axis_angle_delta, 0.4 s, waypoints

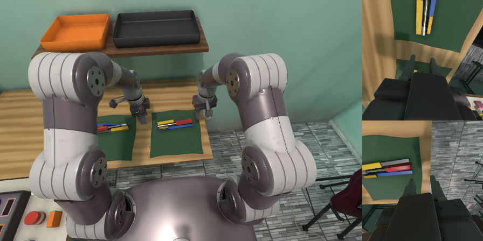R 443 -150 850, 1 0 -100, 15 -99 0, 40. L 441 122 866, -1 -5 -100, -100 0 1, 38. Base. Head -6 56. Camera 13 -7 1461, 55 -5 -83, -10 -100 0

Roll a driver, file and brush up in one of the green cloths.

right position: 2.8 2.2 -1.4; rotation: 0.00 0.01 1.00 28.1; gripper: 3.7
left position: 3.6 -3.5 -2.7; rotation: 1.00 -0.01 0.03 1.7
head: 0.1 0.0
